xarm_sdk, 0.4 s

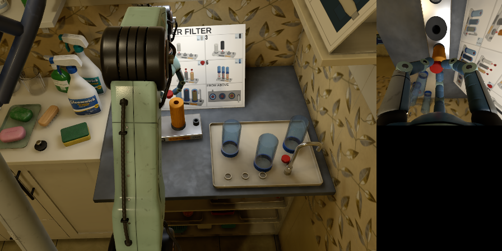R 483 181 198, 0 -1 -100, 99 -14 1, 21, tips 0 -21 146, 11 6 143, -18 11 146. Base. Camera -166 -179 910, 58 27 -77, 37 -93 -4
arm.set_servo_cartesian([482.6, 181.4, 197.8, 179.7, 0.4, 82.0])
arm.set_gripper_position(126)
arm.move_thumb(0.0, -21.4, 146.5)
arm.move_index(11.2, 6.4, 142.8)
arm.move_middle(-18.1, 11.4, 146.4)
base.move(0.0, 0.0, 0.0)

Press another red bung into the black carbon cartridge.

arm.set_servo_cartesian([458.9, 240.8, 183.0, 179.9, 0.1, 82.0])
arm.set_gripper_position(36)
arm.move_thumb(0.0, -9.7, 141.8)
arm.move_index(8.6, 4.5, 141.5)
arm.move_middle(-8.7, -3.2, 139.4)
base.move(-0.1, 0.0, 0.0)
